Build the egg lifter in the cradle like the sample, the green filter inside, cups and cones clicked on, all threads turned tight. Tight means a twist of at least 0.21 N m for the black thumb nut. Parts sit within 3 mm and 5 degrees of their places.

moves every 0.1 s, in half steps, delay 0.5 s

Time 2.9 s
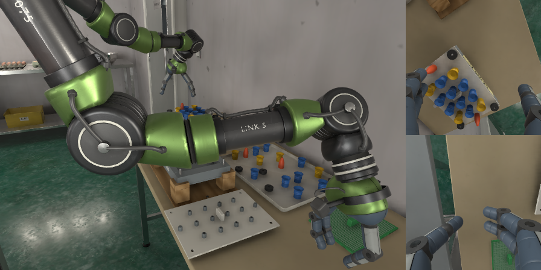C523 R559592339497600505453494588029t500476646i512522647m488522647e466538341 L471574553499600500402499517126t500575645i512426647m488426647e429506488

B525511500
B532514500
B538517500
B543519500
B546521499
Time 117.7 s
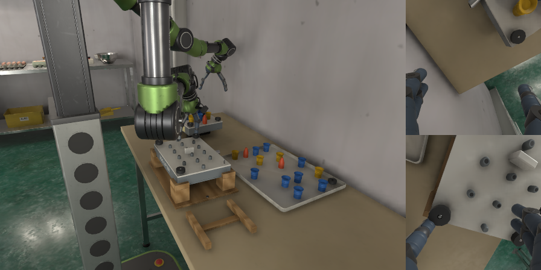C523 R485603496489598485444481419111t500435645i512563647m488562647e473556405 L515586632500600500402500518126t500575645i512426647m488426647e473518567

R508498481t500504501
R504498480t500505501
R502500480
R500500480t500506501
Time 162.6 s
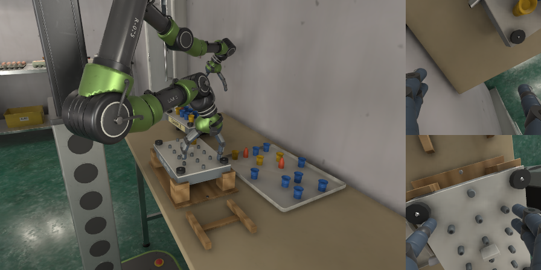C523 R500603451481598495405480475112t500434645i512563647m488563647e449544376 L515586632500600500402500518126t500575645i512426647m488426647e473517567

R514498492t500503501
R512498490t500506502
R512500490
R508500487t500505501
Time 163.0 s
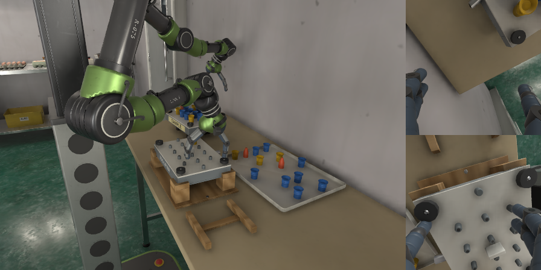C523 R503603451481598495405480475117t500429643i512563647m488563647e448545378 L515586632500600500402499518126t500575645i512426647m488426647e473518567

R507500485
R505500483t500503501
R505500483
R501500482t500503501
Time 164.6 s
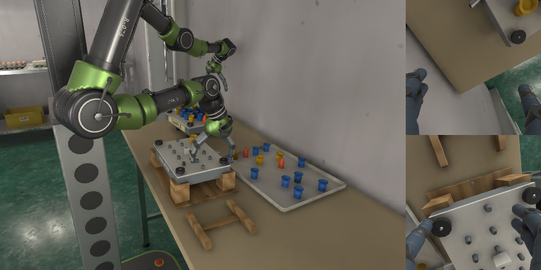C523 R507603444482598496405481475114t500432644i512563647m488563647e439542381 L515586632499600500402499518126t500575645i512426647m488426647e473518567

R474500497t500517504
R502498502500500500500t500515503
Rt500512502
R511498506500498498500t500505501
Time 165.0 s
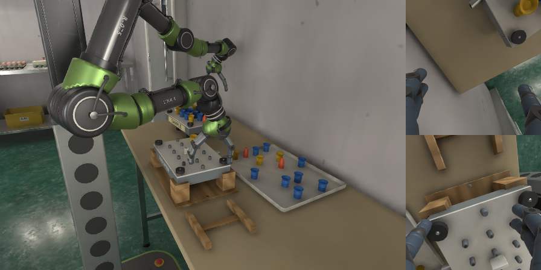C523 R505603443482598495405481476116t500430644i512563647m488563647e437541379 L515586632499600500402499518126t500575645i512426647m488426647e473518567

Rt500497500
Rt500494499
Rt500490498
R503498496502498500500t500498498i500494500m500495500
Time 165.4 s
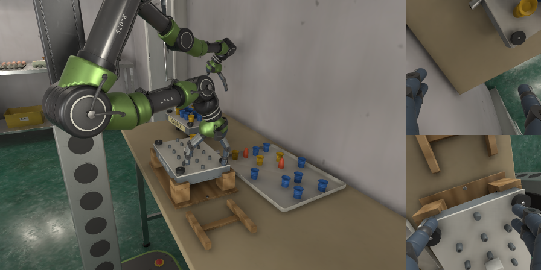C523 R504603442482598495405481477099t500447647i512563647m488563647e438541378 L515586631500600500402499518126t500575645i512426647m488426647e473518567

R510498488502496500500t500504498i500488500m500489500
R516492480502496500500t500506498i500488500m500489500
R512480480t500509499i500488500m500489500
R507472485t500511500i500488500m500489500
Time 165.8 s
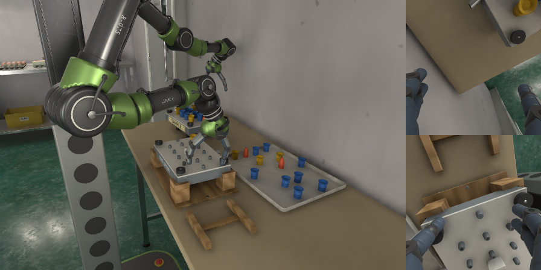C523 R504603442482598495405481477097t500449648i512563647m488563647e438541378 L515586632500600500402500518126t500575645i512426647m488426647e473517567

R507478495500496498500t500512500i500488500m500489500
R509490504503494496500t500512500i500488500m500488500
R516498513503492494500t500511500i500488500m500488500
R521502520503490492500t500505500i500488500m500488500
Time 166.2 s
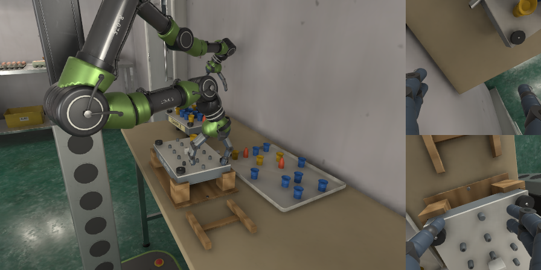C523 R507602440482598495405481475081t500453646i512551646m488552647e434541382 L515586632499600500402499518126t500575645i512426647m488426647e473517567

R524504525502490490500i500499500m500499500
R526506527502488490500t500508498i500495499m500495499
R527506529504488489500t500502500i500497500m500495500
R525506529504486491500t500507498i500494499m500493499
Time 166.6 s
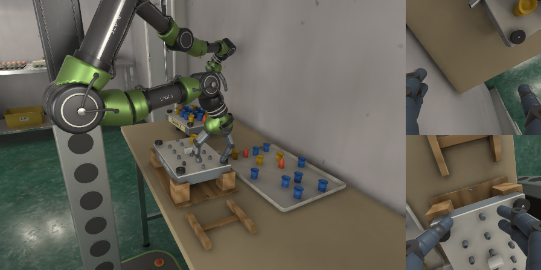C523 R508599440483598496405482473057t500465646i512538647m488540647e433541384 L515586632500600500402499518126t500575645i512426647m488426647e473517567

R526504527504488491500t500498500i500500501m500499500
R522504524504490491500i500499500m500498500
R519504520503490492500t500497501
R516504515503492494500t500498501i500499500
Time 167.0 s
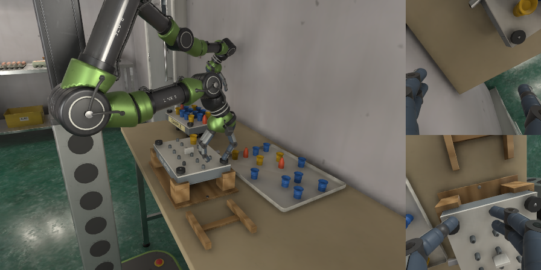C523 R513600445489599496407488466041t500473645i512530646m488532646e437543384 L515586632500600500402499518126t500575645i512426647m488426647e473517567

R510506510503494496500
R507508507503496496500
R502512502
R500516500
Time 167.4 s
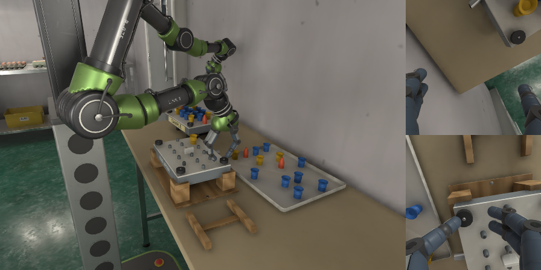C523 R517601449494600497409493460040t500472645i512529646m488529646e440544385 L515586632500600500402499518126t500575645i512426647m488426647e473518567

R498518498
R498518498
hold
hold
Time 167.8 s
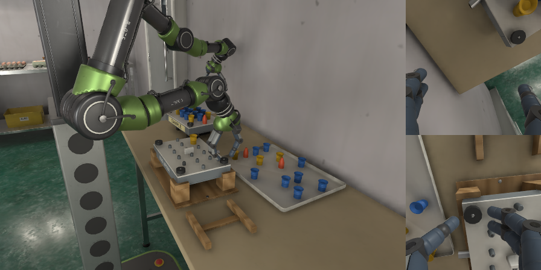C523 R518603451496600499410496457040t500471646i512528646m488528646e441545386 L515586632500600500402499518126t500575645i512426647m488426647e473518567

hold
hold
R500500498500502500500t500505500i500495500m500495500
hold
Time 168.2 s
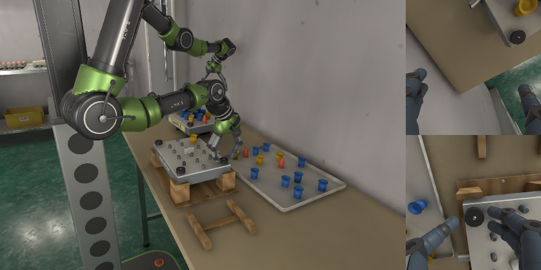C523 R518605451496600499410496457040t500471646i512528646m488528646e441545386 L515586632500600500402499518126t500575645i512426647m488426647e473518567

R500500500500504500500t500505500i500495500
R498500500t500505500i500495500m500495500
Rt500505500i500495500m500495500
R498498498500502500500t500505500i500495500
R498498498500504500500t500505500i500501500m500495500
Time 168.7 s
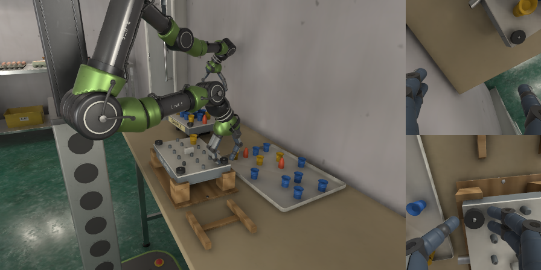C523 R518606451496600499410496458034t500474646i512525646m488525646e441545386 L515586632500600500402499518126t500575645i512426647m488426647e473518567

Rt500502500i500501500m500495500
R498500498500504500500t500500499m500495500
R498500498500504500500t500508497i500492498m500495498
R498500498500514500500t500523489i500481493m500484493
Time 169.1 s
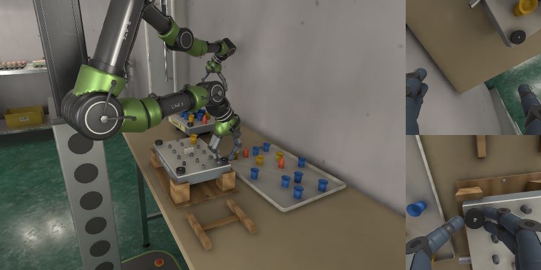C523 R518606451496600499409496459024t500479646i512521647m488520646e441545386 L515586632500600500402499518126t500575645i512426647m488426647e473517567

R500502498500526500500t500527487i500479492m500481491
R500502498500538500500t500527486i500479492m500480491
R500500498500546500500t500530484i500476490m500477489
R498500498500550500500t500532481i500473488m500474487
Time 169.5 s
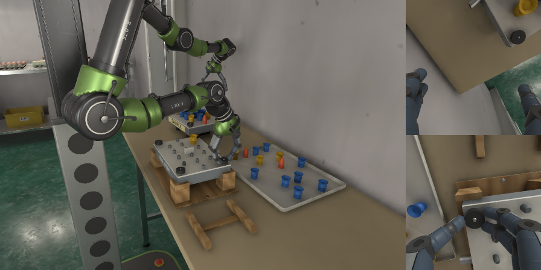C523 R518606451496600499408496461023t500480646i512522647m488517647e441545385 L515586632500600500402499518126t500575645i512426647m488426647e473517567

R500500498500550500500t500535479i500470486m500472486
R501498496500542498500t500536477i500468485m500471485
R499498496500532498500i500468484m500475487
R497498493500524500500t500535478i500466483m500479489
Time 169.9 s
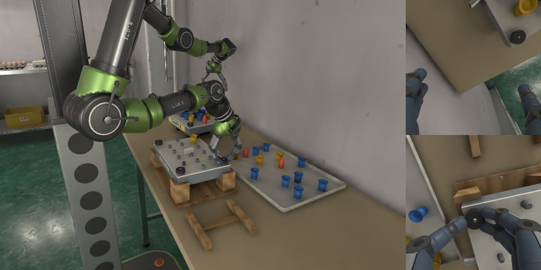C523 R518606451495600499403495477018t500483644i512520646m488516646e444546385 L515586632500600500402499518126t500575645i512426647m488426647e473518567

R497498493500520500500
R497498493500520500500
R498500498500496500500
R498500498500492500500t500534479m500481490
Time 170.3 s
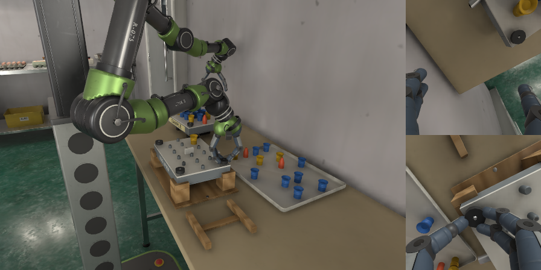C523 R519606451496600501400496501013t500485643i512521646m488509644e447547385 L515586632499600500402499518126t500575645i512426647m488426647e473518567

hold
R497498495
Ri500465482
Rt500524488i500476490m500488494
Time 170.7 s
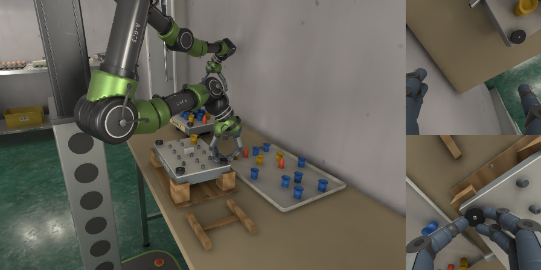C523 R519606451496600501401495509013t500485643i512521646m488509644e449548385 L515586632499600500402499518126t500575645i512426647m488426647e473518567

R497494495t500506498i500494499m500497499
R497486495t500499500i500501500m500501500
R499472496t500498500i500502500m500502500
R509460504t500498499i500503499m500503499
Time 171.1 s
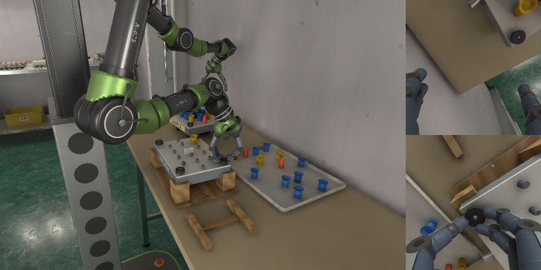C523 R519606451495600501400495504013t500485643i512521646m488509644e448547385 L515586632500600500402499518126t500575645i512426647m488426647e473518567

R542458528500504500500t500495500i500504500m500507500
R577466557500508500500t500491501i500506500m500514502
R609478581500512502500t500491501i500504500m500513502
R629484595500514502500t500493502i500502500m500510502
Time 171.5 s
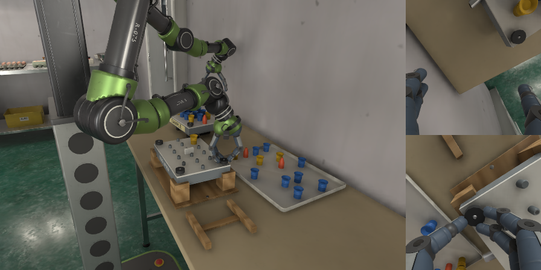C523 R519605451496600501400495505018t500482644i512523647m488511644e448547385 L515586632499600500402499518126t500575645i512426647m488426647e473518567

R638490600500514502500t500496501m500506501
R640492603500514502500
R640498601500514502500
R640504601502514500500
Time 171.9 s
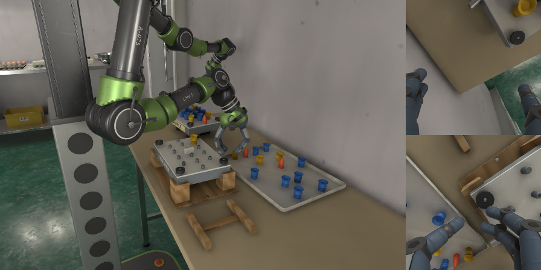C523 R528599458495600501400495508033t500475644i512528647m488522645e456553396 L515586631500600500402500518126t500575645i512426647m488426647e473517567

R638518600502514500500
R633536597502514500500
R616560586502512500500
R593578568500510500500
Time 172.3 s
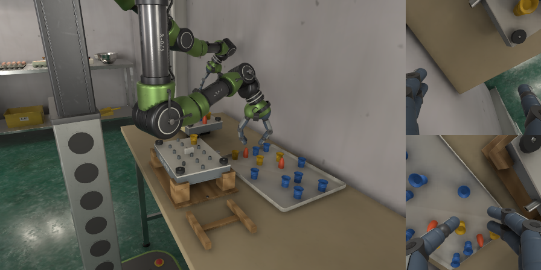C523 R554598478493600501402493517039t500471645i512528647m488527646e476556418 L515586632499600500402499518126t500575645i512426647m488426647e473518567

R561580544
R533570522
R511546506
hold
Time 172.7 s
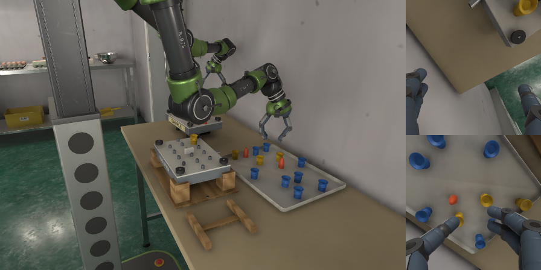C523 R573604492492600502403492524039t500471645i512528647m488527646e496552436 L515586632500600500402499518126t500575645i512426647m488426647e472518567

hold
hold
hold
R498512500
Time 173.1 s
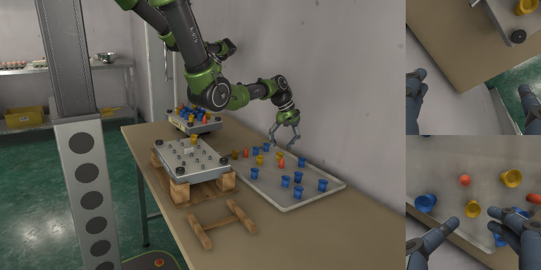C523 R581615498492600501404492526039t500471645i512528647m488527646e504547444 L515586632500600500402499518126t500575645i512426647m488426647e472518567

R498524500
R498536500
R498542500
R498542500502500500500
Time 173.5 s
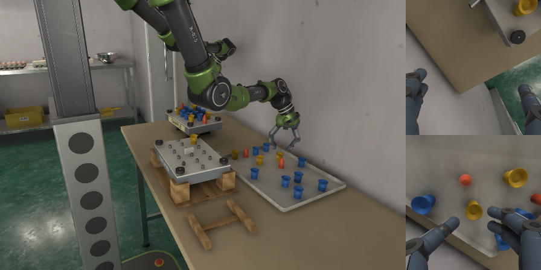C523 R581616498493600502404492526039t500471645i512528647m488527646e504547444 L515586632500600500402499518126t500575645i512426647m488426647e472518567

R498538502
R498526500
hold
R498504498
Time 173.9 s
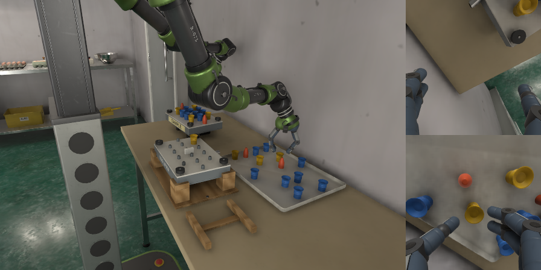C523 R581621498493600502404492526039t500471645i512528647m488527646e505547444 L515586632500600500402499518126t500575645i512426647m488426647e472518567

hold
hold
hold
Rt500504500i500495500m500496500
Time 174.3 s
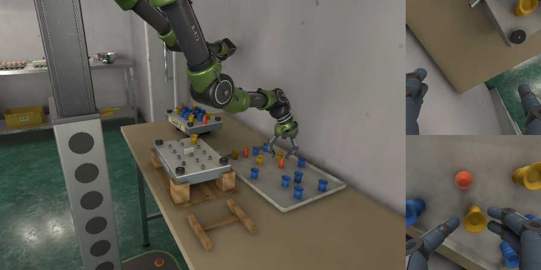C523 R581626499492600502404492526039t500471645i512528647m488527646e506546446 L515586632500600500402499518126t500575645i512426647m488426647e472518567

R500498498500502500500
Rt500504500i500495500
R498498498500500500500t500504500i500495500m500496500
Rt500504500i500495500m500496500
R498498498500500498500t500504500i500495500m500496500
Rt500504500i500495500m500496500
